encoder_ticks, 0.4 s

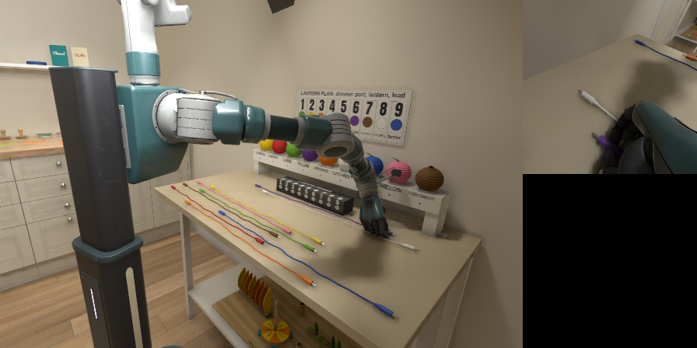R joints 82 48 -123 47 -92 88 7, 492 -568 -3, 13 -44 -89, -99 -7 -11, 3, tips 18 33 106, 18 59 107, 6 43 74, -10 39 65, -21 39 59. Torso joints 700. Base. Camera -419 -596 442, 84 47 -29, 49 -87 2
2982,2598,648,2583,1001,3054,2133,3,18,33,106,18,59,107,6,43,74,-10,39,65,-21,39,59,700,0,0,2048

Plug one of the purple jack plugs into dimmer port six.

2977,2596,647,2582,1000,3047,2135,0,18,41,103,19,52,104,6,43,71,-10,40,63,-21,39,57,700,0,0,2048
